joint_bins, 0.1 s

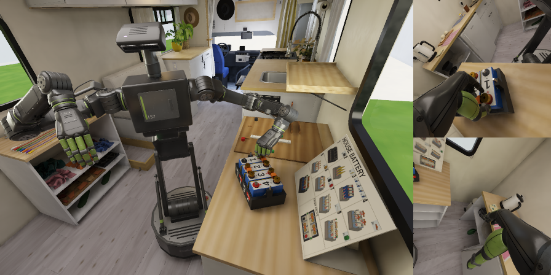R joints 86 62 -46 129 -92 95 -139, 380 -210 382, 0 -1 -100, 92 39 0, 96, tips 15 -12 123, 21 106 124, 4 106 125, -13 107 122, -28 104 102. L joints -32 58 43 105 102 -94 -74, 269 446 134, 0 0 -100, -30 95 0, 19, tips 15 -23 124, 15 -71 125, 7 -44 74, -10 -40 66, -22 -39 60. Torso joints 456. Base. Camera 915 86 726, -82 12 -56, 19 98 -7

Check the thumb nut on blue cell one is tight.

128 128 128 128 128 128 128 255 128 128 128 128 128 128 128 128 128 128 128 128 128 128 128 127 127 128 128 127 129 129 51 128 128 128 128 128 128 128 128 128 128 128 128 128 128 128 128 128 128 128
